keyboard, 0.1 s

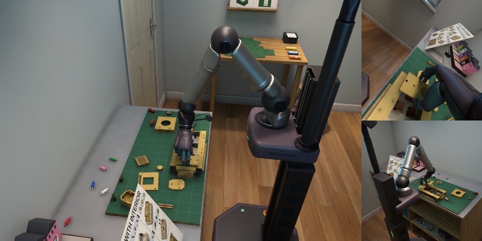R 29 913 993, 0 100 0, -13 0 -99, 52, tips 15 13 124, 24 79 125, 6 80 125, -10 42 56, -22 42 51. Base. Camera 1010, 0 58 82, 100 0 0

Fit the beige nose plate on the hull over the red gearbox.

> x15
